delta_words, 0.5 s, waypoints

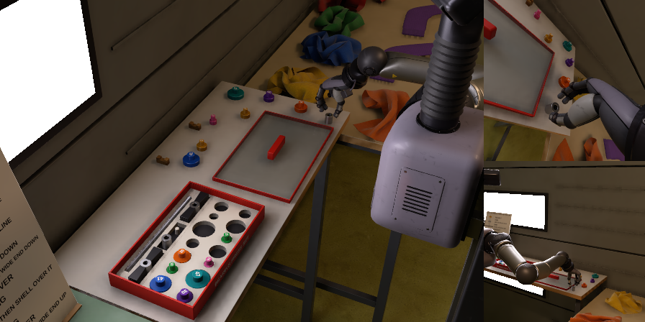R 229 874 1342, 0 100 0, -69 0 72, 28, tips 13 19 104, 20 60 105, 5 59 105, -9 34 55. Base. Camera 914, 0 61 79, 100 0 0

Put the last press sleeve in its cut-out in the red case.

R down 16 tipaway 0 open 1t500499500i500500500m500500500r500501499 B500500500
